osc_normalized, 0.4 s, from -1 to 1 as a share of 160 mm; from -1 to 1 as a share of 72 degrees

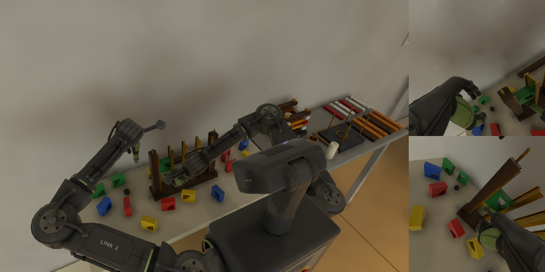R 420 63 864, -15 -2 -99, 98 14 -15, 0, tips 28 84 87, 26 143 97, 6 40 64, -10 38 59, -21 38 54. L 527 197 1026, 0 -4 -100, -100 0 0, 37, tips 15 -21 125, 24 -73 125, 6 -73 125, -9 -40 66, -21 -39 59. Base. Camera -190 346 1736, 64 -40 -66, -49 -87 5

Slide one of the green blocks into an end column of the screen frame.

[0.009, -0.001, -0.214, -0.027, 0.203, 0.000, 1.00, 0.000, 0.000, 0.000, 0.005, 0.004, -0.009, 0.000, 0.000, 0.000, 0.000, 0.000, 0.000, 0.000, 0.000, 0.000, 0.253, 0.333, -0.363, 0.010, 0.002, 0.008, 0.22, 0.000, 0.000, 0.000, 0.000, 0.000, 0.000, 0.000, 0.000, 0.000, 0.000, 0.000, 0.000, 0.000, 0.000, 0.000, 0.000, 0.000, 0.000]
